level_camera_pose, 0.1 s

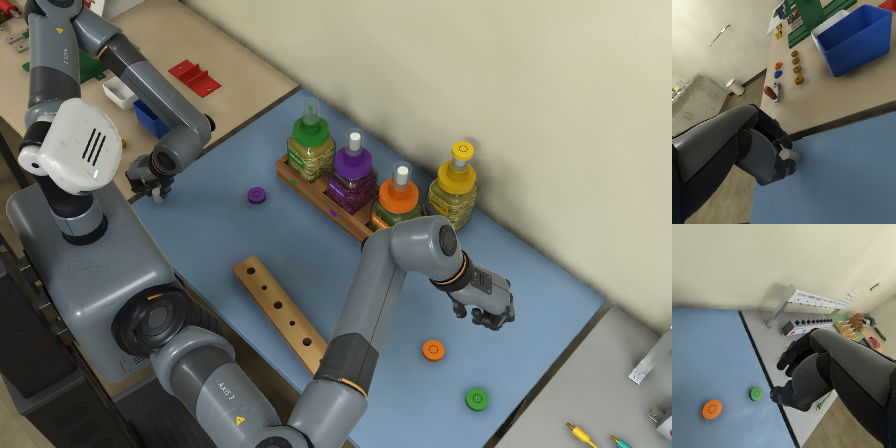R 239 957 526, -1 100 -1, 99 1 -15, 26, tips 17 26 124, 25 68 124, 6 68 125, -13 40 66. L -383 1173 949, 1 100 0, 91 -1 -41, 14, tips 17 -31 123, 25 -61 125, 6 -62 124, -13 -40 66. Base. Camera 1207, 1 81 59, 100 -1 0
R560739381499600499599501485026t500500500i500500500m500500500r500500500 L404793487501600500591499459014t500500500i500500500m500500500r500500500 B500500500

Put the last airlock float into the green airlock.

Rt500499500i500499500r500501499 L404792487501600500591499459000t501493498i500503499m500503499r500500498
